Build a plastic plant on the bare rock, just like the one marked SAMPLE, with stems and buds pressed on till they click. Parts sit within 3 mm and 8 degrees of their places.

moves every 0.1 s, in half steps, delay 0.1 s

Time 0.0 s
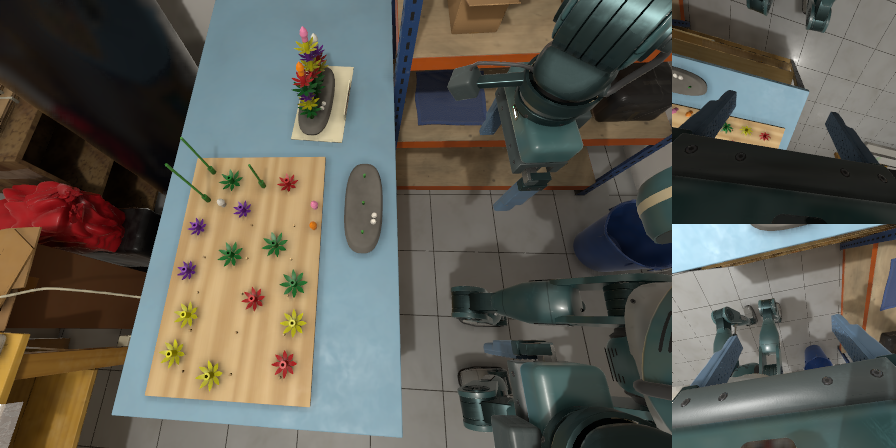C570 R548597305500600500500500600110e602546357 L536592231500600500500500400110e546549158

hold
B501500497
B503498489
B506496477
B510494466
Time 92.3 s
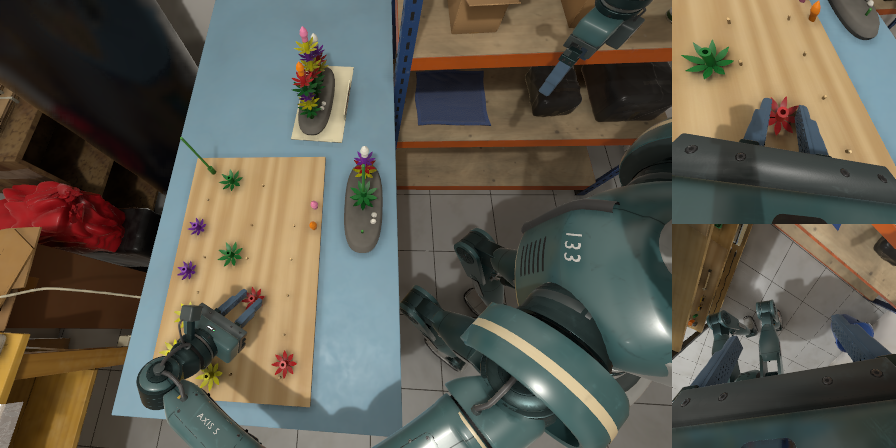C570 R602622368501600500573500568110e676571364 L440661269538564567587500451030e484618195

hold
L500500500500500500470
hold
hold
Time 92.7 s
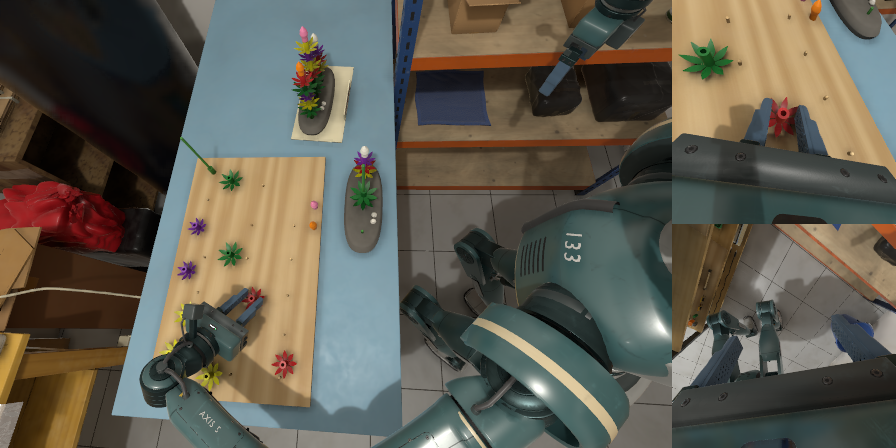C570 R602622368501600500573500568110e676571364 L441661269538564567587500451025e484618195

hold
hold
hold
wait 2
L500478500
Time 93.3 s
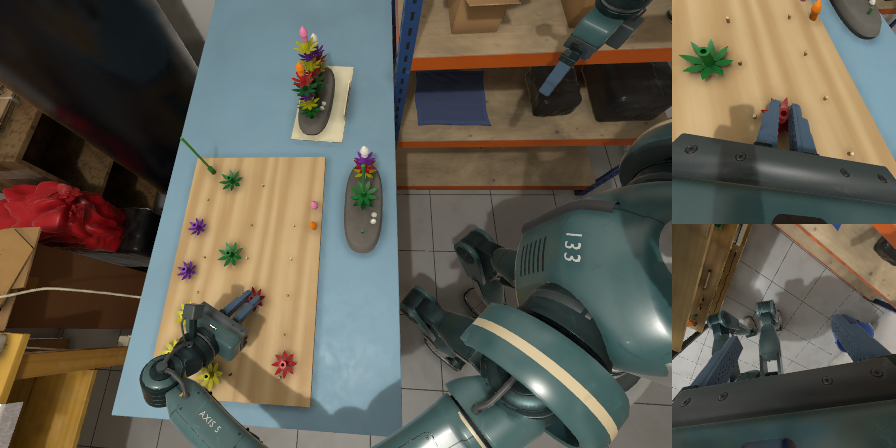C570 R602622368501600500573500568110e676571364 L441661269538564567587500451013e484618195

L503452503
L517434514500502500500
L533430528500504500500
L550434544500508500500
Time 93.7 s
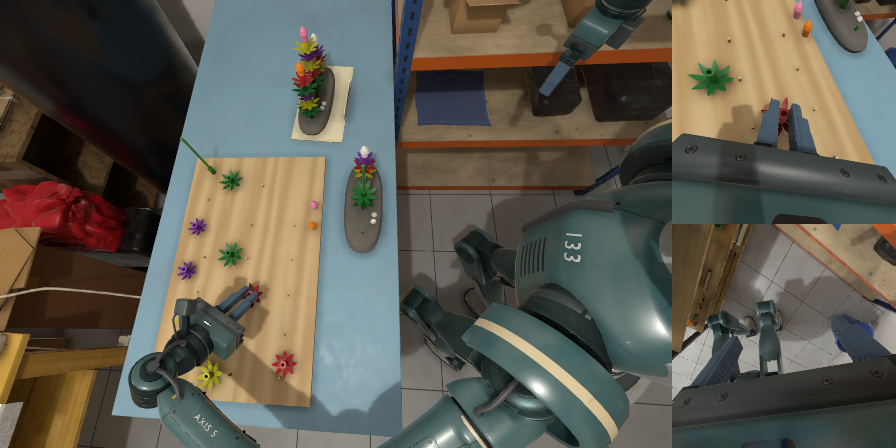C570 R602622368501600500573500568110e676571364 L443651271539564566586500450013e485617194

L563442552500508500500
L572446560500510500500
Re500502500 L572448560502510499500e494490508
L572450560502510499500
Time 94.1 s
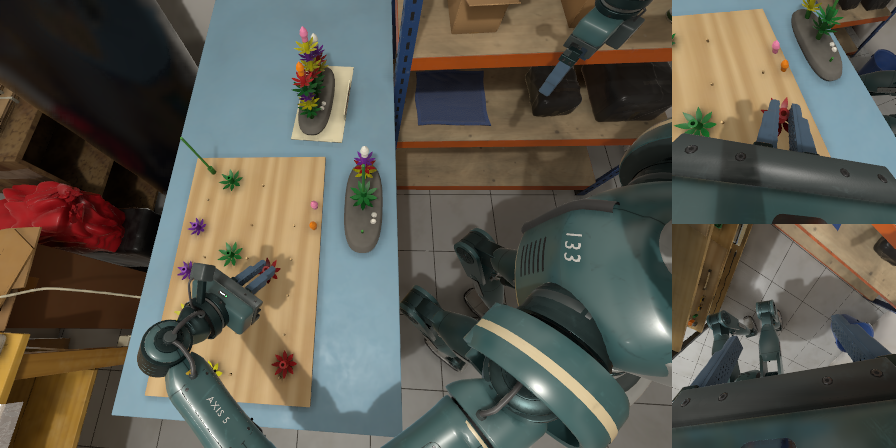C570 R602622368501600500573500568110e676571364 L456639282542565564583500445013e485615194

L569448559500508500500
L569450559499508498500
L572450562500510500500
L572450560502510499500
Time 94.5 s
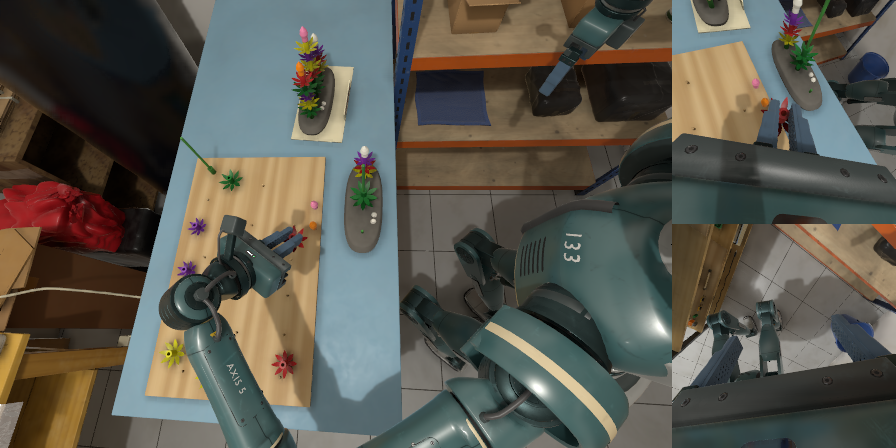C570 R602622368501600500573500568110e676571364 L471628295546565561580500439013e482614198

L572450560502510499500
L569450559500508500500
L569450559500508500500
L563454552500508500500
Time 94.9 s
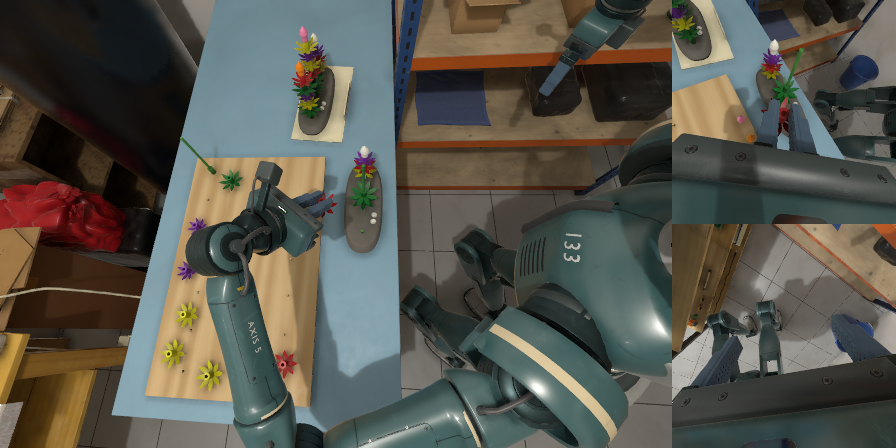C570 R602622368501600500573500568110e676571364 L486618308550565557575500434013e478614209

Re498500501 L552464543502508499500e487484548
L533478526
L514490511
hold
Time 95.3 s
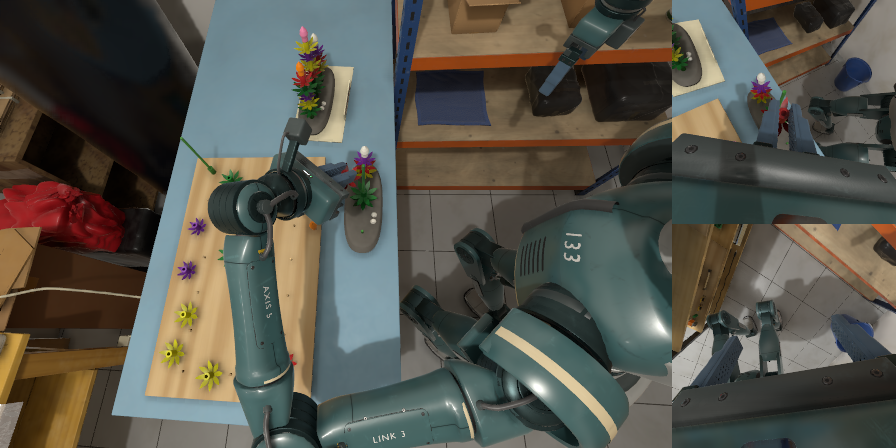C570 R602622369501600500573500568110e676571364 L495611315553564556572500431013e475611219

hold
hold
L513502515
L525502528
L531502535
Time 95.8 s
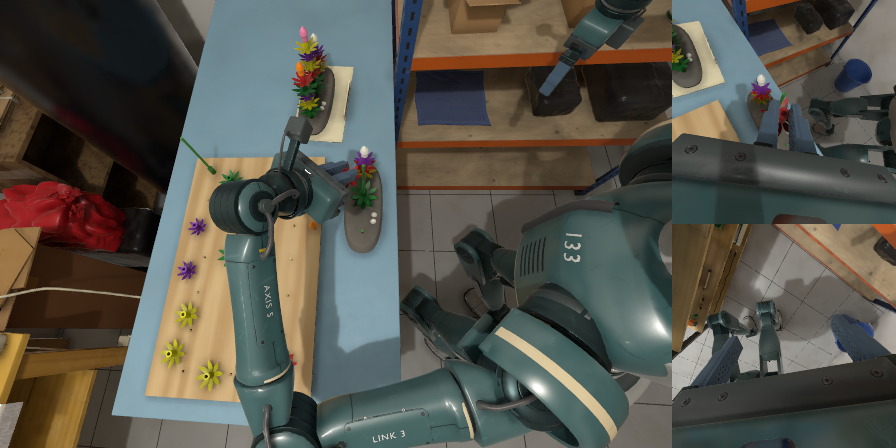C570 R602622368501600500573500568110e676571364 L496611316553564556573500431013e474611220

L527502530
L520504519
L514508513500500500500
L506510507
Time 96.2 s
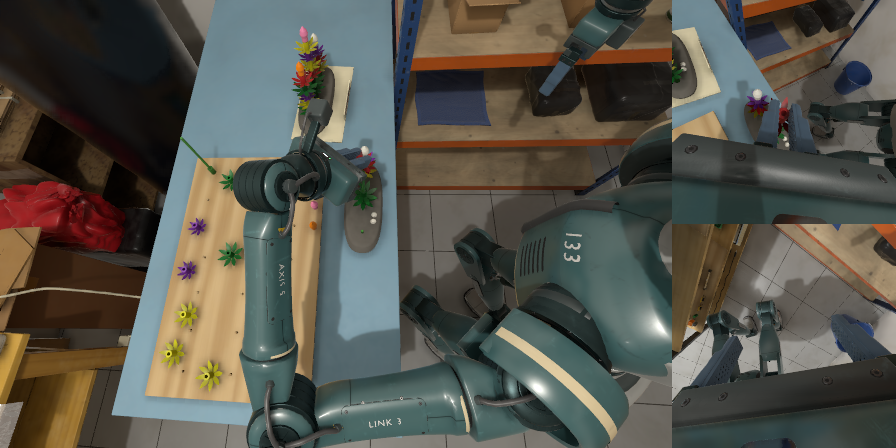C570 R602622368501600500573500568110e676571364 L502612322553564556572500431013e474611225

L505512503
L502516501
L500518500
hold
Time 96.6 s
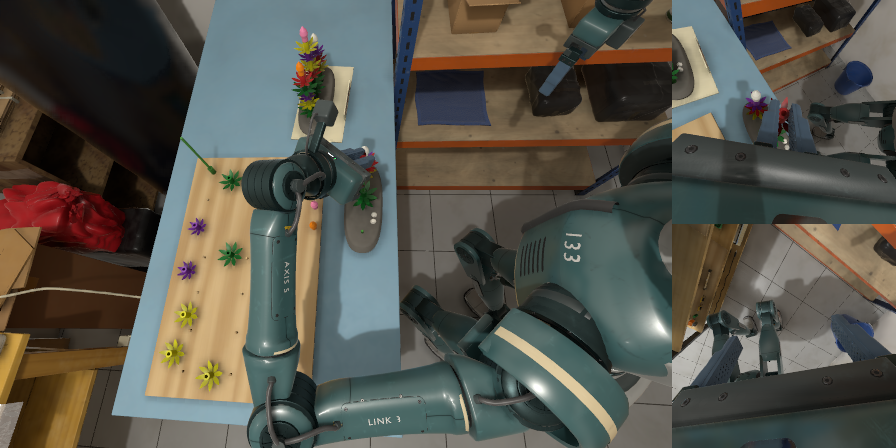C570 R602622368501600500573500568110e676571364 L503615323553564556572500431013e473612225

hold
L500500500
hold
L500504500
L500520500
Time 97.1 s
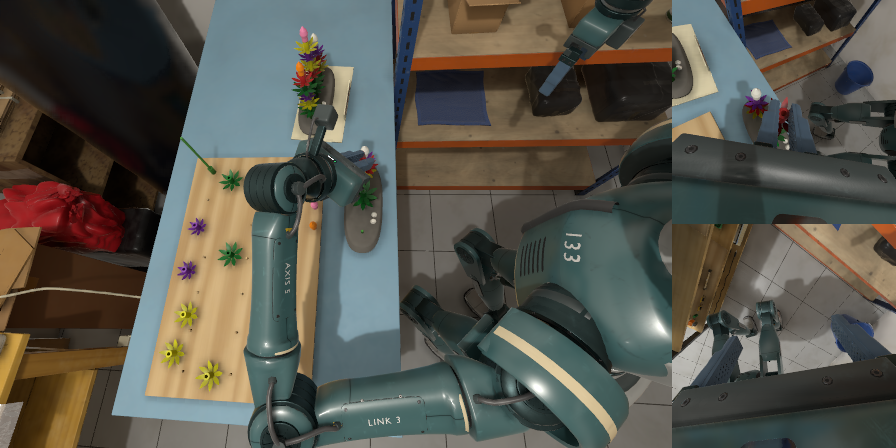C570 R602622368501600500573500568110e676571364 L503616323553564556573500431013e474612225

L500542500
L500566500
L500578500
L500578500
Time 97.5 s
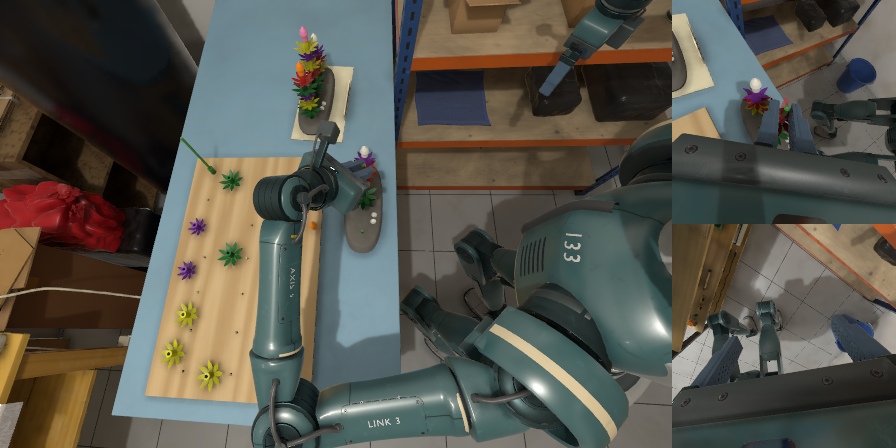C570 R602622368501600500573500568110e676571364 L503626324553564556572500431013e474615223

L499570498
L502552499
L500536500e502502491
L500516500e501498496
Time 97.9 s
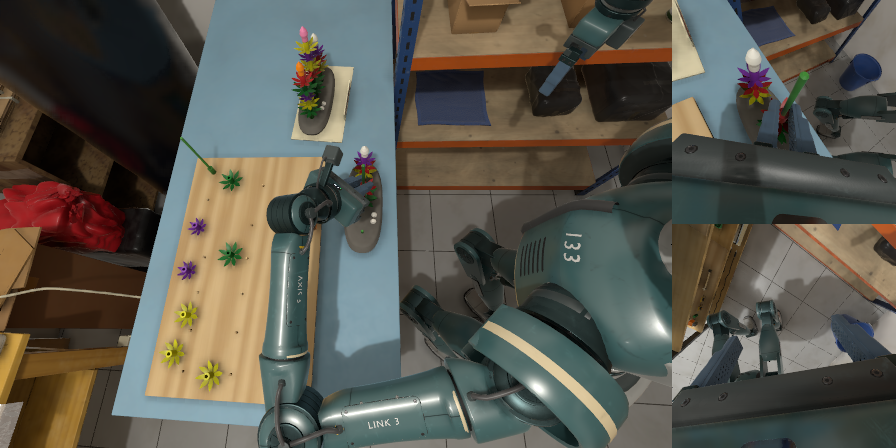C570 R602622368501600500573500568110e676571364 L503639324553564556572500431013e475620220

hold
hold
hold
L500502500498500501517
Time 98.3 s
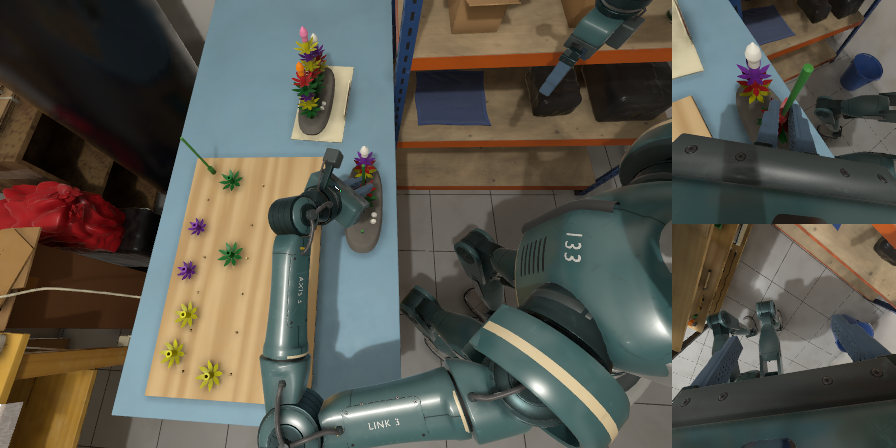C570 R602622368501600500573500568110e676571364 L503640323553564556572500431013e475620219

hold
L500500500500500500500
hold
L498498499
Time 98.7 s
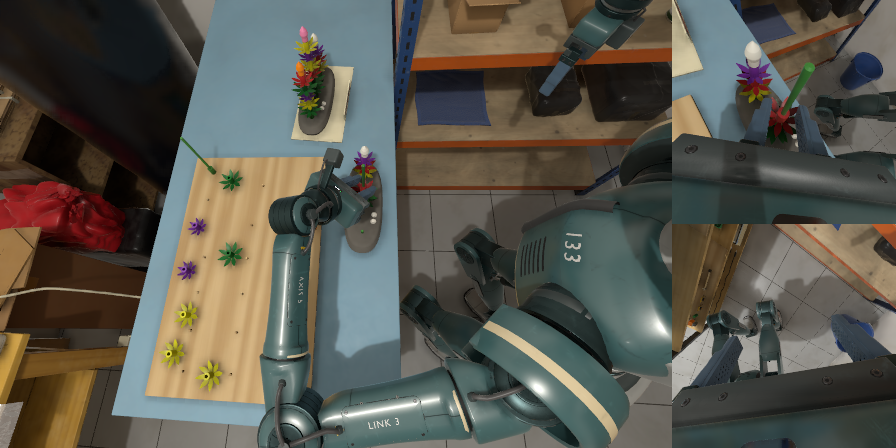C570 R602622368501600500573500568110e676571364 L503641323553564555572500431030e475620219

L488486487
L473472472
L456458457
L445456447500498500500
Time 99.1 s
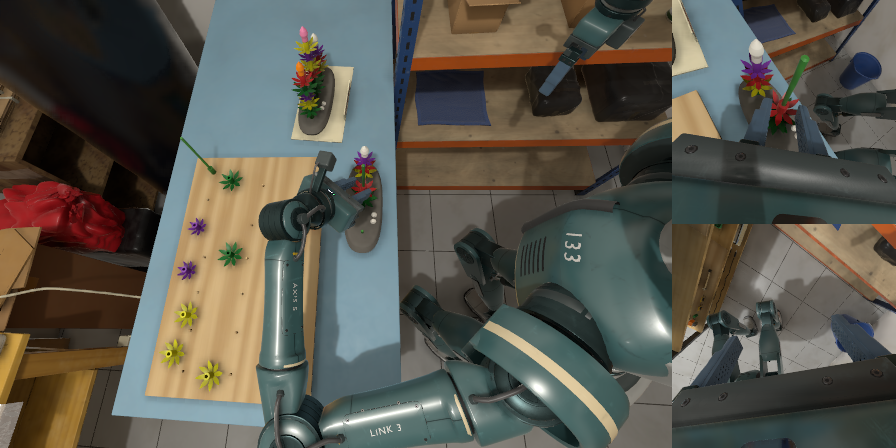C570 R602622368501600500573500568110e676571364 L499637319553564556573500431030e475619217

L431472441500490500500
L420494440500480500500
L414512440500474500500
L414518442500472500500
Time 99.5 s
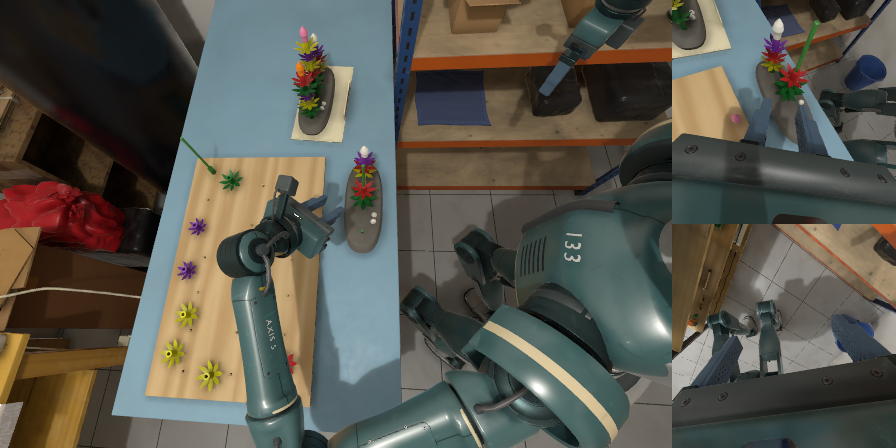C570 R602622368501600500573500568110e676571364 L484632307547564561579501439030e479616206

L412522442500472500500
L413522444500472500500
L413522444500472500500
L415522444498472501500
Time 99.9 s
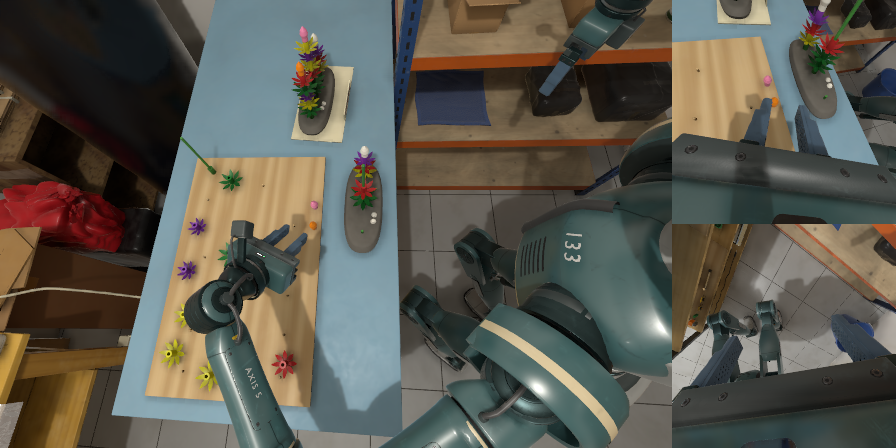C570 R602622368501600500573500568110e676571364 L466637295534564569590500456030e485615194

L412524442498472501500
L414522442500472500500
L415522444500472500500
L413522444500470500500
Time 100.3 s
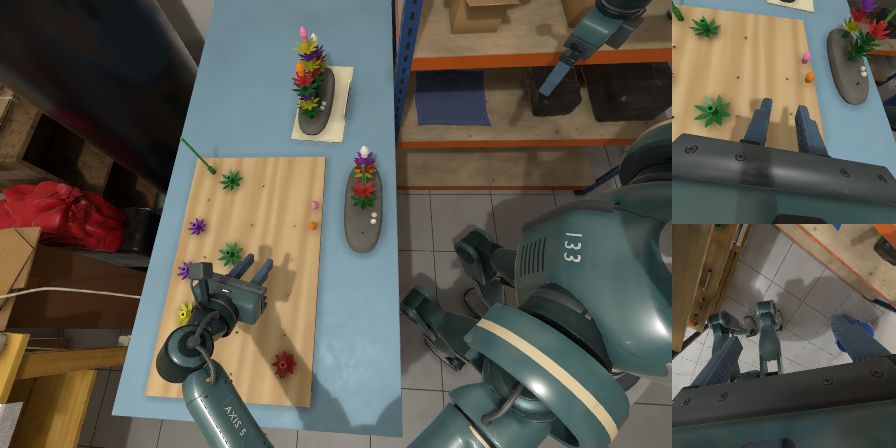C570 R602622368501600500573500568110e676571364 L448641283519564574597500475030e489613188

L412524442498470501500
L412522442498472501500
L412522442500472500500
L415522444500472500500
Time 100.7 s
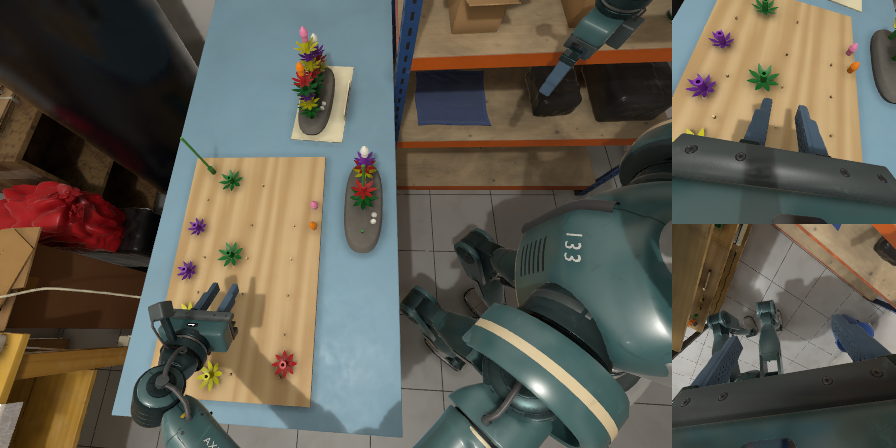C570 R602622368500600500573500568110e676571364 L429646271504564576600500495030e490612187

L415522444500470500500
L415522444499470502500
L420520448499474502500
L433518455500478500500
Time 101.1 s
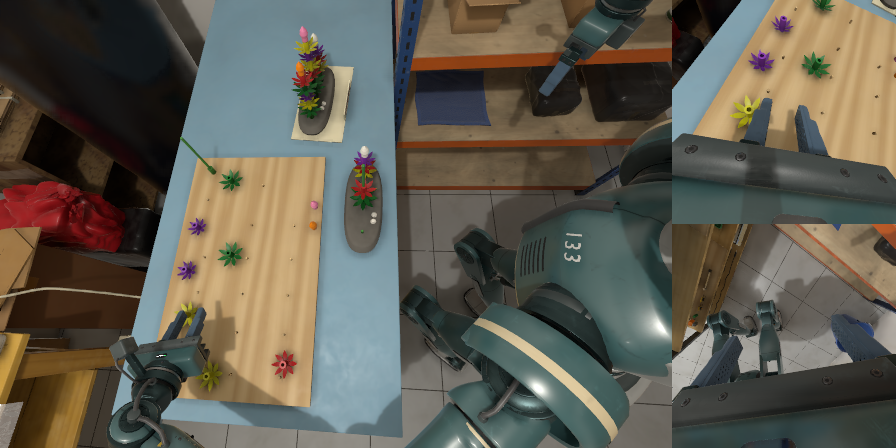C570 R602622368501600500573500568110e676571364 L412650259487564576599500516030e488614189

L458512471500486500500
L482504489
hold
L498498501500498500500
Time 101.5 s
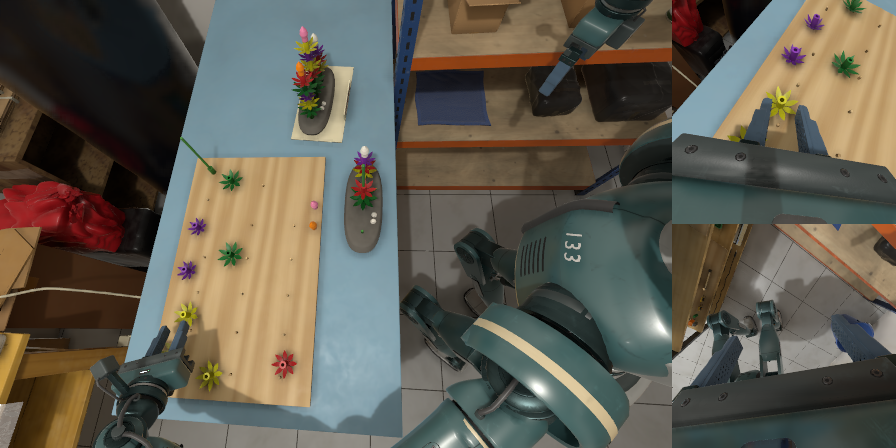C570 R602622368501600500573500568110e676571364 L404652253481564574597500524030e486616192

hold
L500500500
L501502504
L498514513
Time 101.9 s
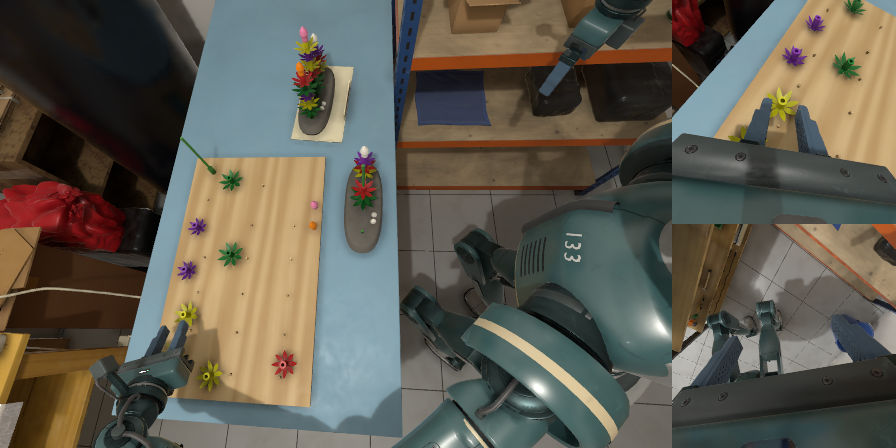C570 R602622368501600500573500568110e676571364 L404652254481564574597500525030e486615192

L493526527
L492534531500498500500
L493532527
L495526518
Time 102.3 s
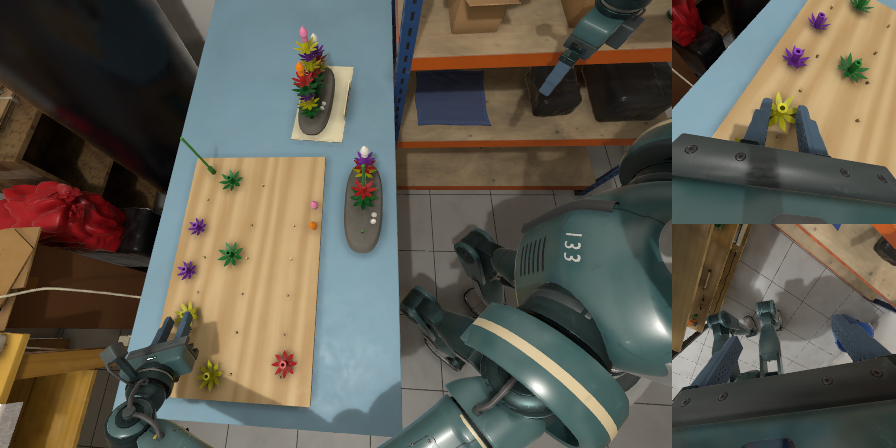C570 R602622368501600500573500568110e676571364 L403658259480564574597500526030e485617194

L496522514
L498514509
hold
hold
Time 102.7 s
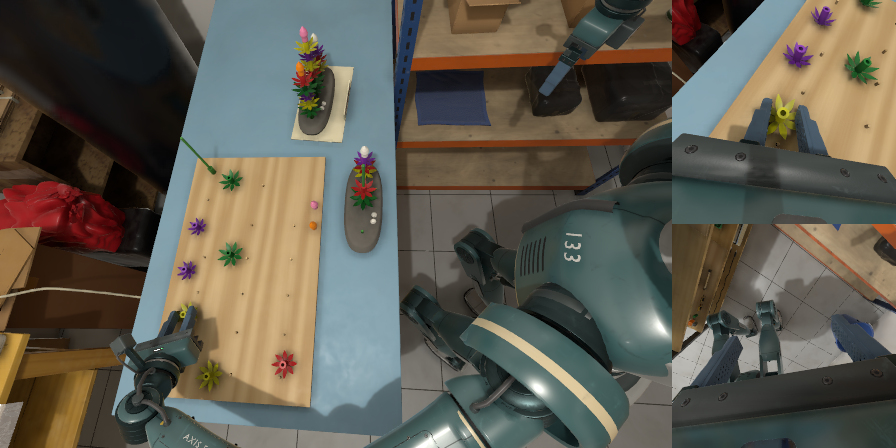C570 R602622368501600500573500568110e676571364 L402661261480564574597500526030e484619196

L500498500500500500470
hold
hold
hold
hold
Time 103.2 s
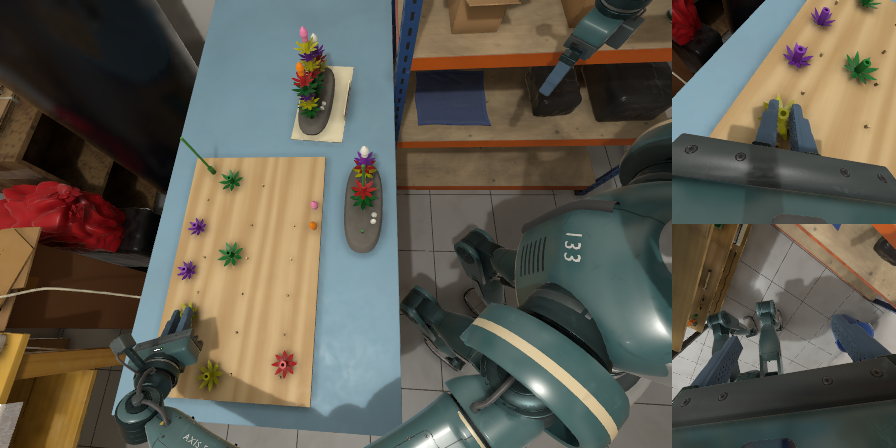C570 R602622368501600500573500568110e676571364 L402661261480564574597500526013e484619196

hold
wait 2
L500478500
L503454503500502500500
L522436512500508500500
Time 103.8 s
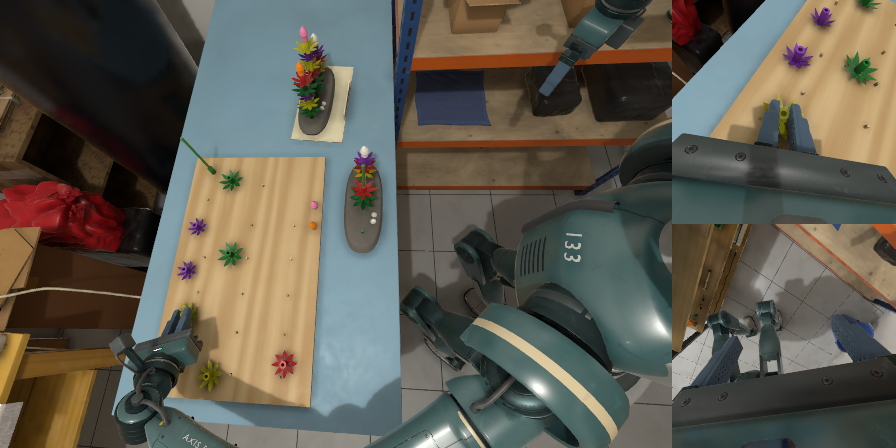C570 R602622368501600500573500568110e676571364 L402660261480564574597500526012e484619196

L543436525500514500500
L563444538500520500500
L578456546500524500500
L585462550500526500500
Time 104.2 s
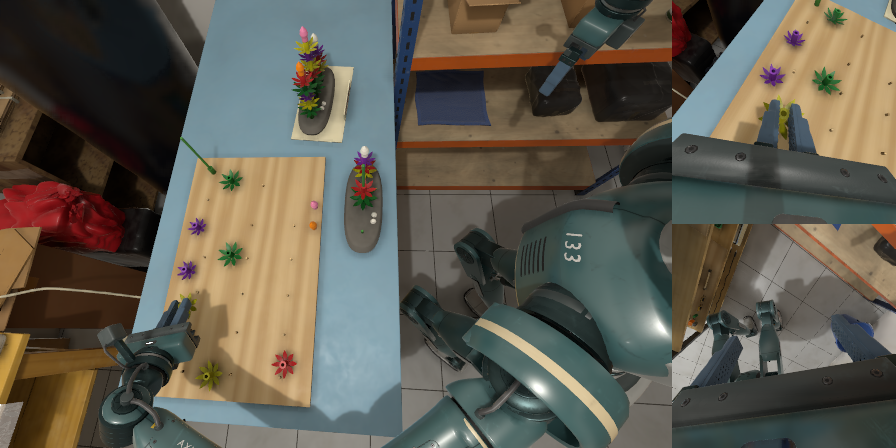C570 R602622368501600500573500568110e676571364 L410647266487564575598500517012e485616193

L585464550500528500500
L585464548499528498500
L585464550501528498500
L585464550502528499500
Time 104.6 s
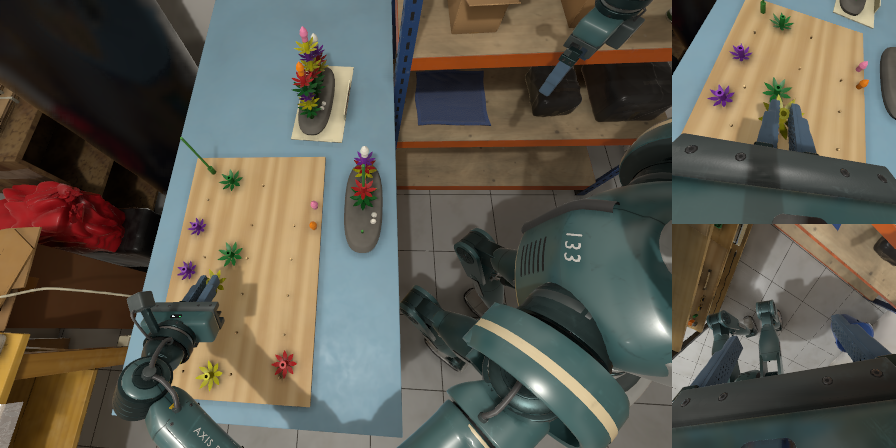C570 R602622368501600500573500568110e676571364 L428639277501565576600500498012e487614191

L585466550500528500500
L585464548500528500500
L585464548499528498500
L585464550501528498500
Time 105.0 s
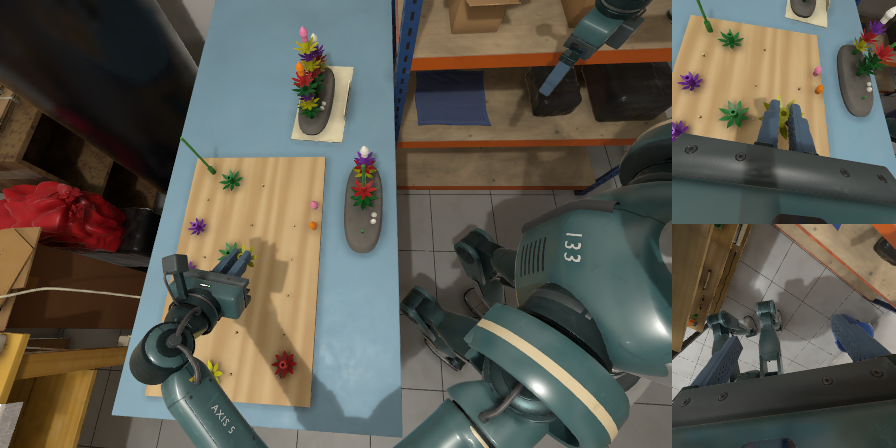C570 R602622368501600500573500568110e676571364 L446632287516565574598501478012e486614192

L585466550502528499500
L585464550500526500500e480500531
L585464548500526500500
L585464548500528500500
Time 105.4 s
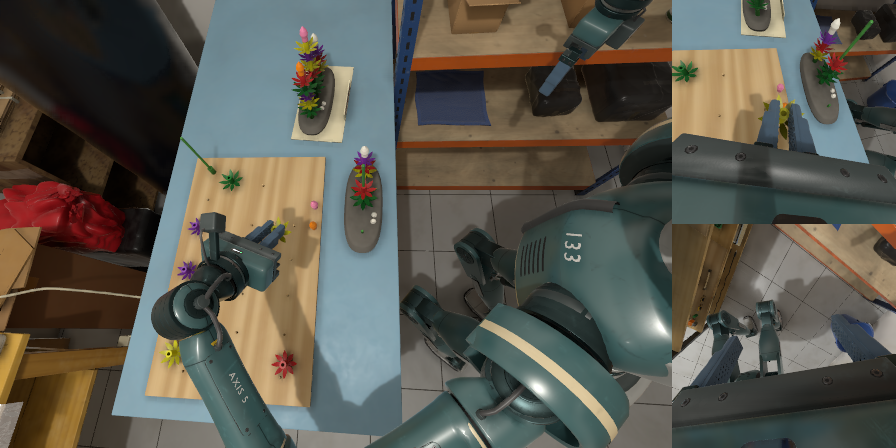C570 R602622368501600500573500568110e676571364 L464624297531564570592500460012e482615198

L585466548499528498500
L585464548500526500500
L585464548502526499500
L575468543502524499500
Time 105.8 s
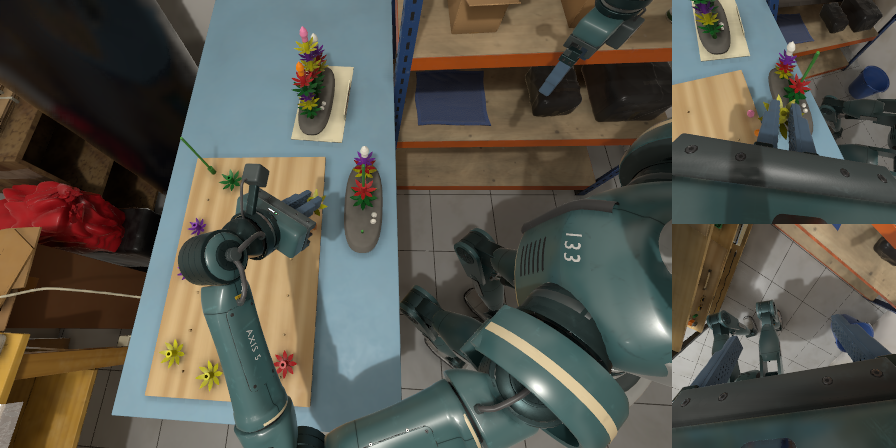C570 R602622368501600500573500568110e676571364 L482617308544565562582500443012e477615209

L563474536499520498500
L538484522500512500500
L515494510
hold
